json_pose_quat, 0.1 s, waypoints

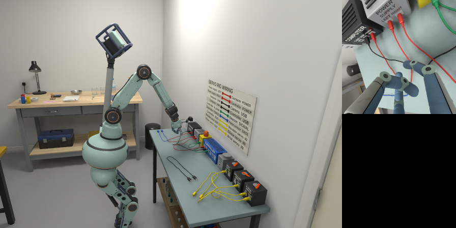R 490 33 93, 39 29 -87, -70 -53 -49, 28, tips 0 28 103, 17 9 146, -17 9 147. Base. Camera -18 -1521 795, 25 91 -32, 97 -26 3
{"arm": {"position": [0.490, 0.033, 0.093], "rotation": [0.223, -0.867, 0.431, -0.114], "gripper": 0.028, "thumb": [0.000, 0.028, 0.103], "index": [0.017, 0.009, 0.146], "middle": [-0.017, 0.009, 0.147]}, "base": [0.000, 0.000, 0.000]}

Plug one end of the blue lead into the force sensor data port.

{"arm": {"position": [0.453, 0.110, 0.093], "rotation": [0.257, -0.913, 0.306, -0.082], "index": [0.017, 0.009, 0.147], "middle": [-0.017, 0.009, 0.146]}}
